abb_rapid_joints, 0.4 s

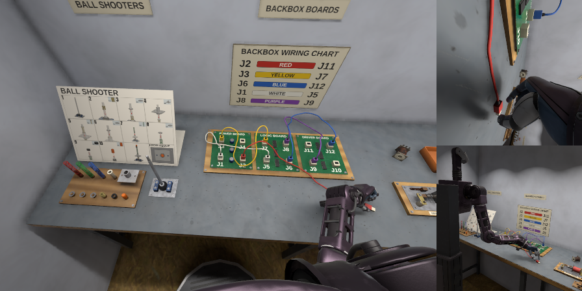R joints -4 12 38 79 -44 -50 7, 259 -573 847, -51 -60 -62, 77 -64 -1, 16, tips 12 19 104, 13 60 106, 5 36 62, -8 34 56, -18 33 50. Torso joints 814. Base. Camera 122 -17 1526, 58 -11 -81, -19 -98 0
MoveAbsJ [-3.7,12.3,37.5,79.0,-44.0,-50.3,7.0], vmax, fine, tool0;
g_MoveTo 16.4;
Set_thumb [12.4,19.0,104.3];
Set_index [13.0,59.9,105.5];
Set_middle [5.1,36.3,62.4];
Set_ring [-8.5,34.0,55.5];
Set_little [-18.3,33.1,49.7];
Set_torso [813.7];
Set_base [0.0,0.0,0.0];

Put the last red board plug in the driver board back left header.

MoveAbsJ [-3.1,12.9,37.7,74.3,-46.2,-47.2,10.4], vmax, fine, tool0;
g_MoveTo 16.3;
Set_thumb [12.4,19.1,104.3];
Set_index [12.8,59.1,104.9];
Set_middle [5.1,36.2,62.5];
Set_ring [-8.5,34.0,55.6];
Set_little [-18.1,33.1,49.7];
Set_base [0.1,0.1,0.0];
